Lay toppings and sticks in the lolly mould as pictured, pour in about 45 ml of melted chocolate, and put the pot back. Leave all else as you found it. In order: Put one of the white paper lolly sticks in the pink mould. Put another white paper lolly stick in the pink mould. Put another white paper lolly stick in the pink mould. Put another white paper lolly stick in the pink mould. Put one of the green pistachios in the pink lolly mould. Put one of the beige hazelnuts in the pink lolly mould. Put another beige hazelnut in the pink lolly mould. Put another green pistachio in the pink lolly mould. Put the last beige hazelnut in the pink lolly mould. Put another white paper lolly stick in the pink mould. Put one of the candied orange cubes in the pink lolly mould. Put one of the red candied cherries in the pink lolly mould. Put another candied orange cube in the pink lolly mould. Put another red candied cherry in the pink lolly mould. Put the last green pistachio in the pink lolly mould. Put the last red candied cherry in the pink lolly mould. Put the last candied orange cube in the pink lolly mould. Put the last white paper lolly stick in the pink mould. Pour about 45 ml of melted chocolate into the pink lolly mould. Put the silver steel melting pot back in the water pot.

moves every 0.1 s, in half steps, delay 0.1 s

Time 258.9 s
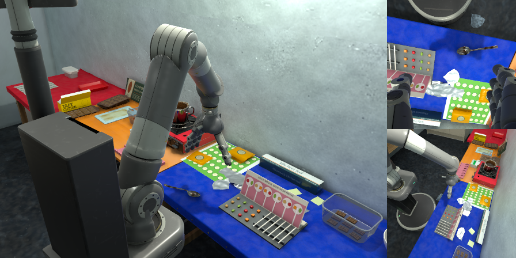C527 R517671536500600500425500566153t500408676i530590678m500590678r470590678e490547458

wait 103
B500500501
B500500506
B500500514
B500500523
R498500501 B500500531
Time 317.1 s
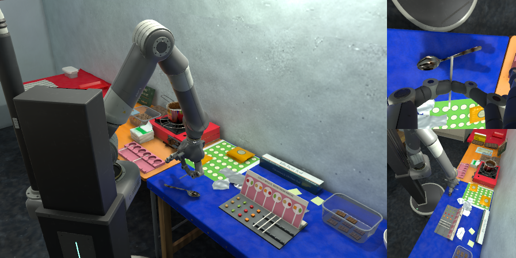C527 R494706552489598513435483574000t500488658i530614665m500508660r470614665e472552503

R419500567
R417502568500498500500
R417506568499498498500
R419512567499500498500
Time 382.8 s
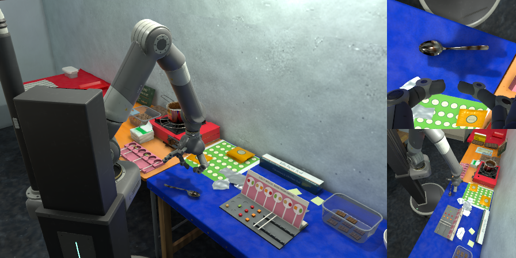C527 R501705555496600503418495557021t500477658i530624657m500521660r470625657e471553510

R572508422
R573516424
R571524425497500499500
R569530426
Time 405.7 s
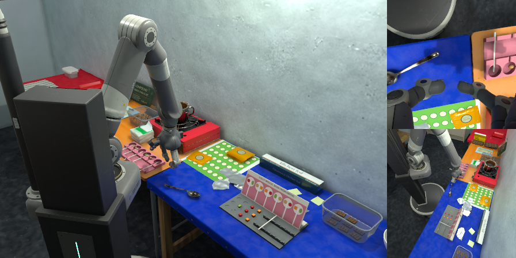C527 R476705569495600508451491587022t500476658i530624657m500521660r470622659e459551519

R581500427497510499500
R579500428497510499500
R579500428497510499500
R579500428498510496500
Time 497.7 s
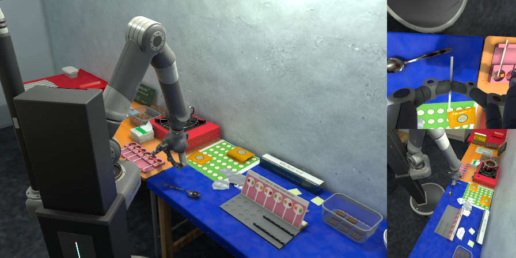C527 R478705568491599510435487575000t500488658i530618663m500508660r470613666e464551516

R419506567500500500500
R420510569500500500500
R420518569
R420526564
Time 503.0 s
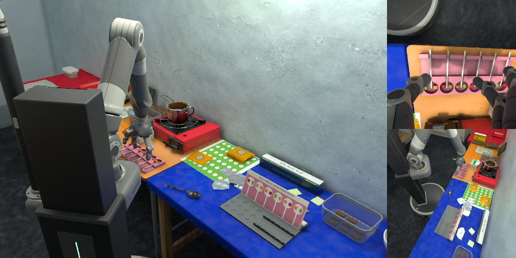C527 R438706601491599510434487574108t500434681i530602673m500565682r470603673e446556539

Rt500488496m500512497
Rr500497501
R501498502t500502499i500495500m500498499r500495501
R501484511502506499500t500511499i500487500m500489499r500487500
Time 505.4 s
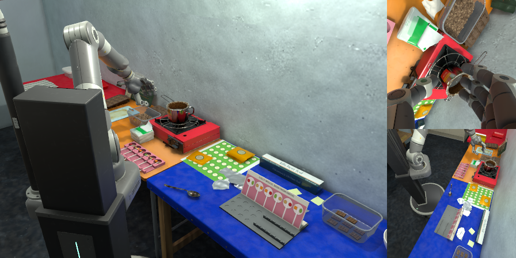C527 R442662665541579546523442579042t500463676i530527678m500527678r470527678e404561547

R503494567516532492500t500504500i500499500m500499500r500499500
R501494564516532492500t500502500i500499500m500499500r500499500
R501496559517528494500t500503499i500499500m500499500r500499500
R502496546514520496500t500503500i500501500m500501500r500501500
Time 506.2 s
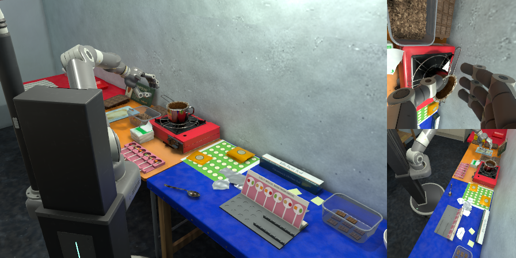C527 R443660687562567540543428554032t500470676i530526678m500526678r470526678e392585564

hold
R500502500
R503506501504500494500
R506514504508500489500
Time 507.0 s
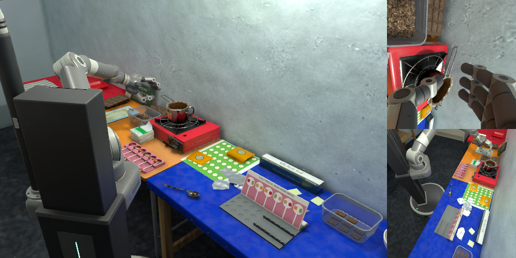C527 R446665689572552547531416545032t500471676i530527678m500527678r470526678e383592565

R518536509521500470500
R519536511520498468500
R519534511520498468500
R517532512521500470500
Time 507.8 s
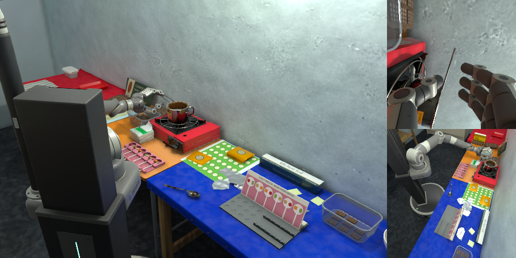C527 R454677694583503556492402518032t500471676i530527678m500527678r470526678e368638567

R535510523
R533502524
R528500518
R522500514
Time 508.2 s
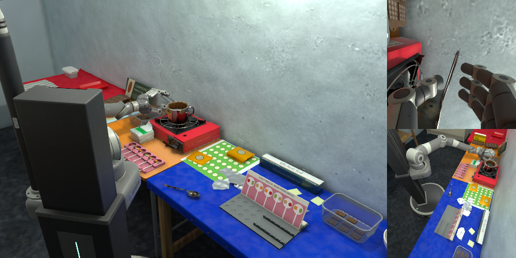C527 R461679699583500555489402516032t500471676i530527678m500527678r470526678e375645571

R511500508
hold
hold
hold
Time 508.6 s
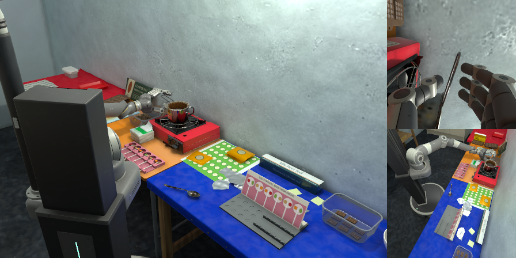C527 R463679700583500556489402516032t500471676i530527678m500527678r470526678e378645573

hold
Rt500505500i500495500m500495500r500495500
hold
Ri500495500m500495500r500495500
Rt500505500i500495500m500495500r500495500
Rt500505500i500495500m500495500r500495500
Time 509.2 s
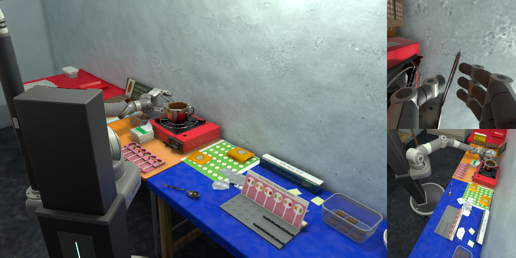C527 R463679700583500556489402516024t500475676i530522678m500522678r470522678e378645573

Ri500495500m500495500r500495500
Rt500505500i500495500m500495500r500495500
Rt500505500i500495500m500495500r500495500
Ri500495500m500495500r500495500
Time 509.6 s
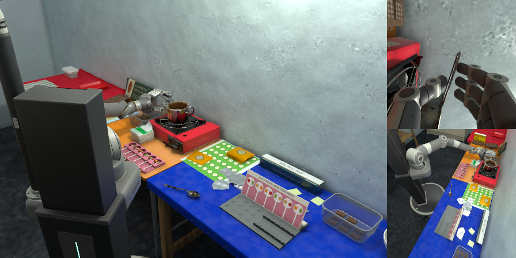C527 R463679700583500556489402516013t500480676i530516678m500516678r470516678e378645573

Rt500505500i500495500m500495500r500495500
Rt500504500i500495500m500495500r500495500
Rt500504500i500494500m500495500r500495500
Rt500505500i500500499m500496500r500496500
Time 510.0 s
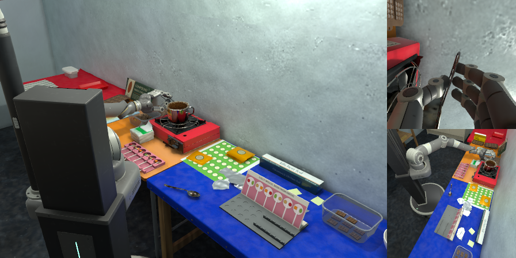C527 R463679700583500556489402516002t500486676i530512679m500511678r470511678e378645573

Ri500501499
Rt500504499i500496499m500498499r500498499
Rt500504498i500495499m500497498
Rt500506497i500493499m500495498r500497499
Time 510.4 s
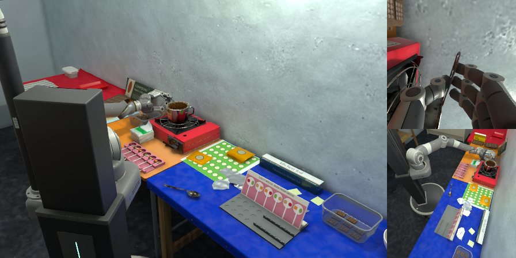C527 R463679700583500556489402516000t500488676i530510678m500509679r470507678e378645573

Rt500507497r500497499
Ri500494498m500494498r500497499
Rt500508496
Rt500509496i500493497r500498499
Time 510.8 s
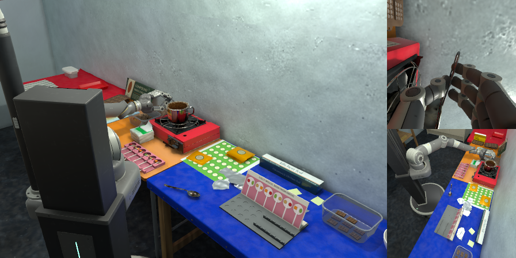C527 R463679700583500556489402516000t500489676i530508679m500508678r470504677e378646573

Rm500493497
Rt500510495r500498499
Rt500511495i500493497
Rm500492497r500498499
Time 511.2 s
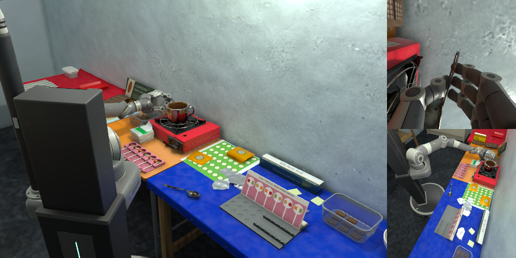C527 R463679700583500556489402516000t500489676i530507678m500508678r470502676e378646573

Rt500512495i500492497
Rt500513494
Ri500492497m500491497r500498500
Rt500514494i500492497m500490496
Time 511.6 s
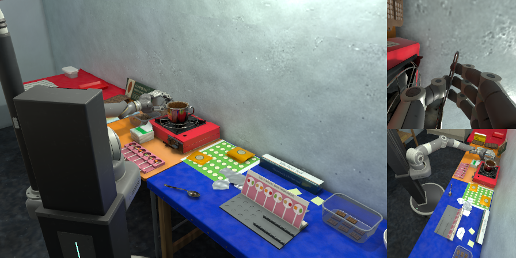C527 R463679700583500556489402516000t500490675i530506678m500508678r470501675e378646573

Rt500514493r500498499
Rt500515492i500491496m500489495r500498499
Rt500516492i500490496r500498499
Rt500517492m500488495
Rt500517491r500498499
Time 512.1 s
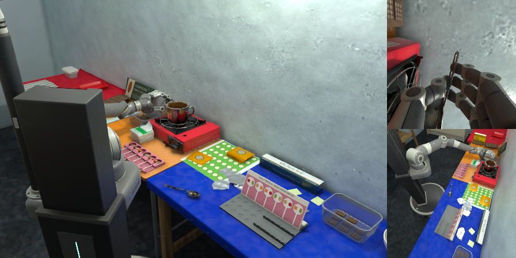C527 R463679700583500556489402515000t500490675i530506678m500508678r470498674e378646573

R502498499501500497500t500518491i500489495m500487495
R501496497506500493500
R501494497510500489500t500519490i500489495m500486494r500499499
R501490497512500483500t500519490i500489495
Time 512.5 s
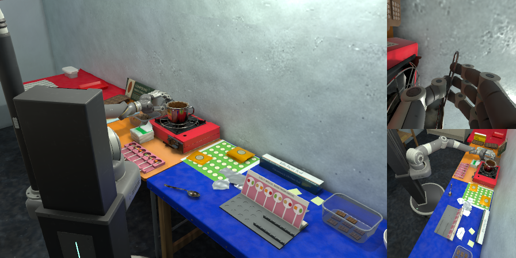C527 R463679700583496556487402513000t500491675i530505678m500509679r470496674e378648572

R501480497511500486500r500499500
R500460500505500491500
R498444501500500496500
R500442500
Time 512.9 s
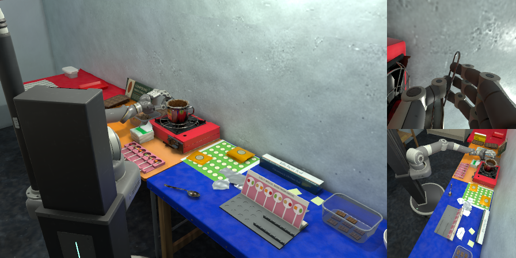C527 R463674700582485555478403505000t500491675i530505678m500509679r470496673e379653572

R502442499499500498500
R502440499
R499446498
R497456499
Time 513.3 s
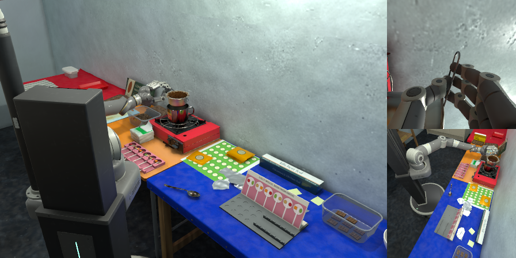C527 R464661700582484555478403505000t500491675i530505678m500509679r470495673e375646571

R502470499
hold
hold
hold
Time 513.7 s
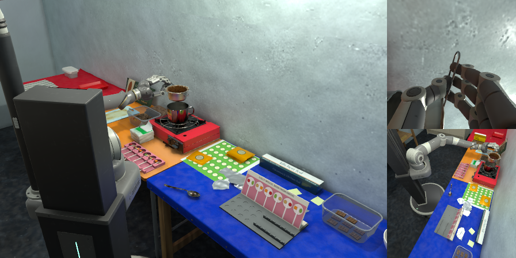C527 R463654700582484555478403505000t500491675i530505678m500509679r470495673e374642571

hold
R489500494496500500500
R476500487495498503500
R460500477494498505500e461472478
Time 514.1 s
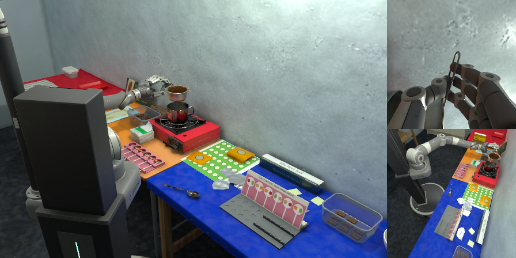C527 R463655699582485556478403506000t500491675i530505678m500509679r470495673e373642571

R451504470492500506500e457460474
R440504466491498509500e449460462
R433504461490498511500e446456455
R429510458489498510500e452448454
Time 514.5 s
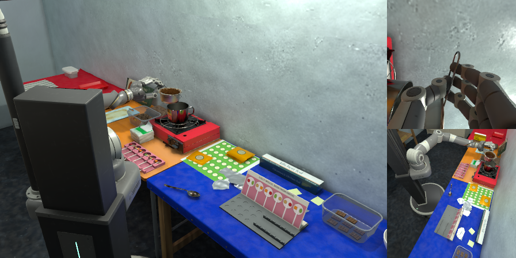C527 R452656694581492558483402510000t500491675i530505678m500509679r470495673e363635564

R428512459489498510500e457450456
R430512460488500512500
R430518460488500512500
R431526462488498512500
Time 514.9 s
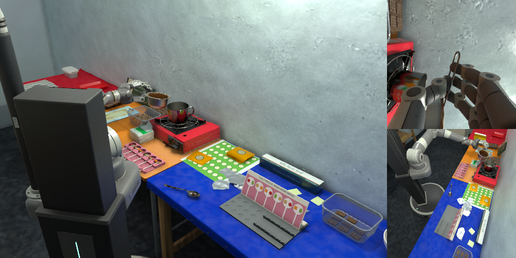C527 R436659684580504560492402517000t500491675i530505678m500509679r470495673e353624553

R434528463486498513500
R436532462486498513500
R438536463486498513500
R436540464488498512500
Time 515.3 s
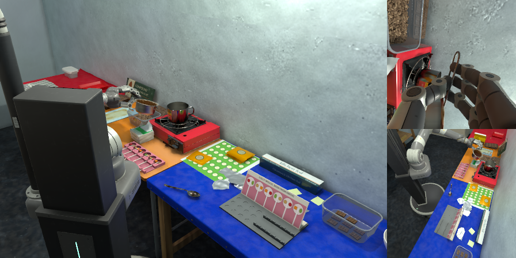C527 R421666676578517560501403525000t500491675i530505678m500509679r470495673e348615545

R436538464488498512500
R437538465486496513500
R439538465486496513500
R448536469486498513500
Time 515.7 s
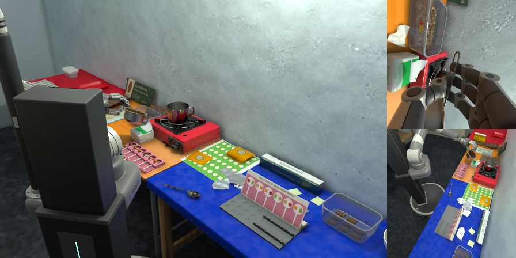C527 R407675668574530560510406534000t500491675i530505678m500509679r470495673e345609538

R457536474486498513500
R469538481489498510500
R478542486492498506500
R485546492494500505500
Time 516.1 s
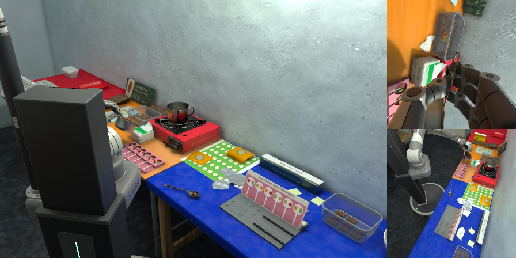C527 R397683662570540559517410541000t500491675i530505678m500509679r470495673e345605536

R494546496495500504500
R499536498495498504500
R499526498
R499512498
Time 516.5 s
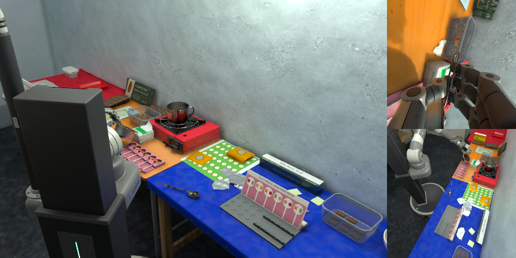C527 R394694661567545558521413544000t500491675i530505678m500509679r470495673e345608538

R500502500497500499500
hold
hold
hold
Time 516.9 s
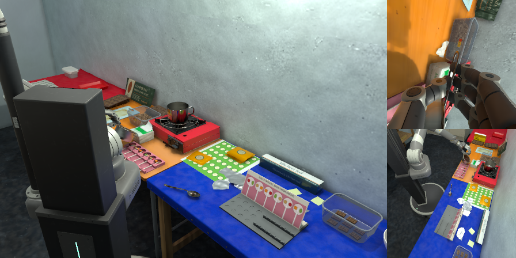C527 R394695661567546558521413545000t500491675i530505678m500509679r470495674e345609538

hold
hold
R502498499
hold
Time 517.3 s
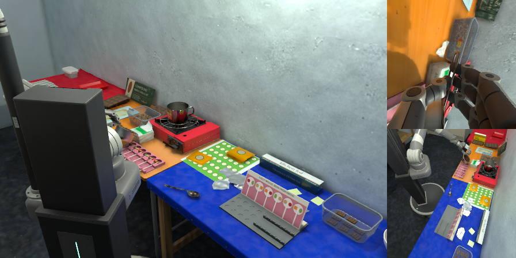C527 R394695661567546558521413545000t500491675i530505678m500509679r470495674e345608538

hold
hold
hold
hold
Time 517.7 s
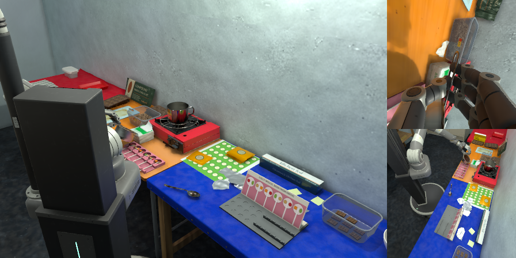C527 R394695661567546558521413545000t500491675i530505678m500509679r470495674e345608538

hold
hold
hold
hold
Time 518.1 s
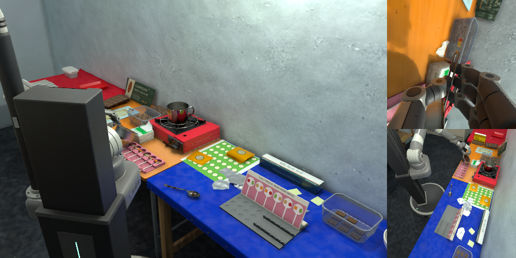C527 R394695661567546558521413545000t500491675i530505678m500509679r470495674e345608538

hold
hold
hold
hold
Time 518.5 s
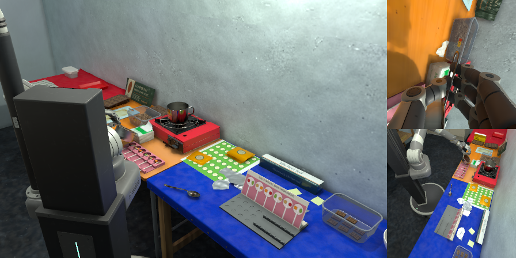C527 R394695661567546558521413545000t500491675i530505678m500509679r470495674e345608538

hold
hold
hold
hold
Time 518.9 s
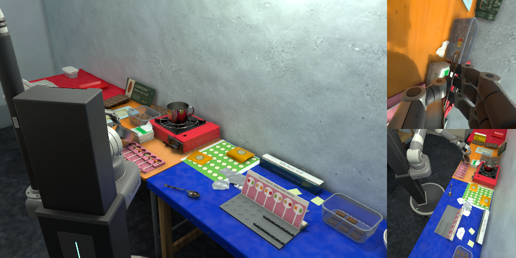C527 R394695661567546558521413545000t500491675i530505678m500509679r470495674e345608538

hold
hold
hold
hold
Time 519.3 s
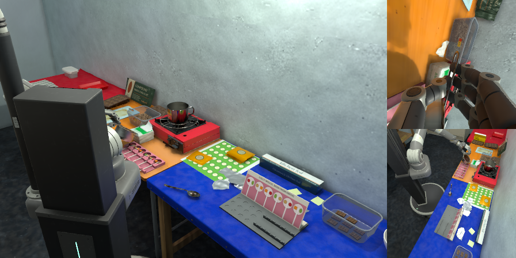C527 R394695661567546558521413545000t500491675i530505678m500509679r470495674e345608538

hold
hold
hold
R504498500496502506500
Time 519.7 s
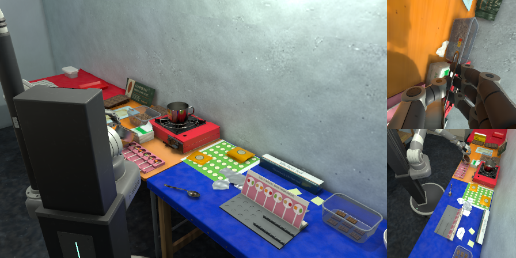C527 R394695661567546558521413545000t500491675i530505678m500509679r470495674e345608538

R508496503494504511500
R509496505493502512500
R504498505490500511500
R507496506489500510500
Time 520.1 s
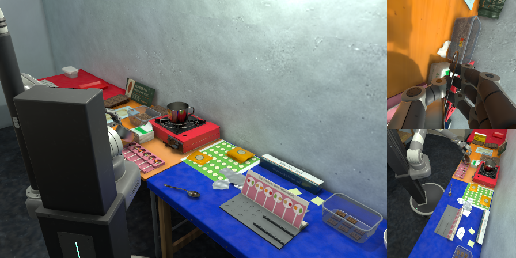C527 R396695661565551556527415546000t500491675i530504677m500509679r470495674e349603541

R507494506489500510500
R507496506489500510500
R504496505493500508500
R503496501495500504500
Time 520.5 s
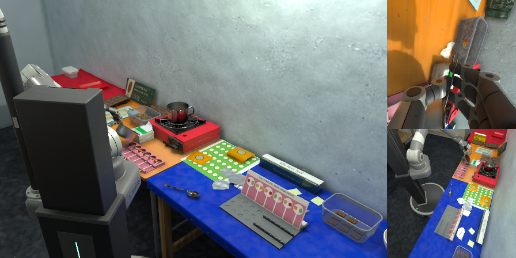C527 R397695662560561552534422552000t500491675i530504677m500509679r470496674e356597545

hold
R500498500r500499499
hold
hold
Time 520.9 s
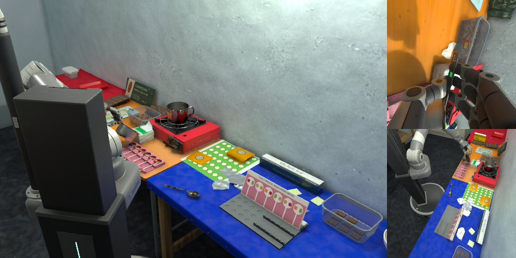C527 R397695663559563551536424553000t500491675i530504677m500509679r470496674e357595546

hold
hold
hold
hold
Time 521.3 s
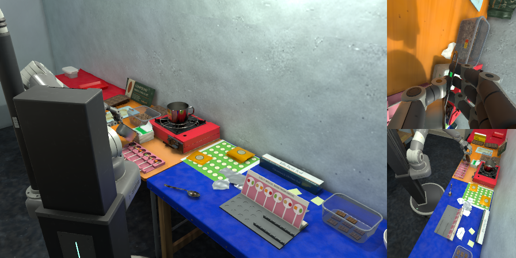C527 R397695663559563551536424553000t500491675i530504677m500509679r470496674e357595546

hold
hold
hold
hold
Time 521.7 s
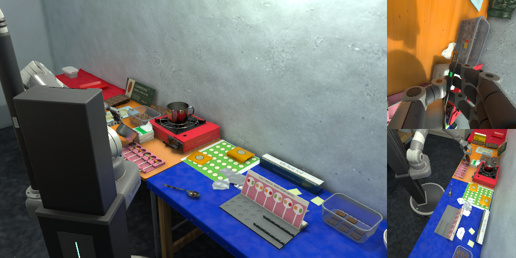C527 R397695663559563551536424553000t500491675i530504677m500509679r470496674e357595546

R499500498499500498500
R496502495503500492500
R492502493507500488500
R489502490511500486500
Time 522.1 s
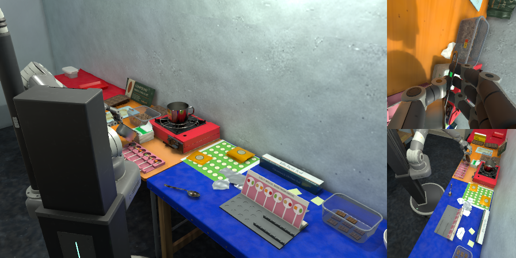C527 R397695663560561551535422552000t500491675i530503677m500509679r470496674e356597545

R490500489512500483500
R490502489510500484500
R491502491511500486500
R495502494506500490500
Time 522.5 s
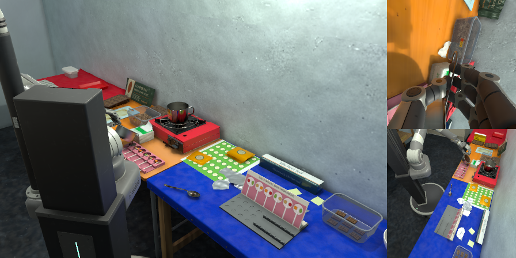C527 R395695661565550557526415545000t500491675i530504677m500509679r470496674e347606539

R498500496
hold
hold
hold
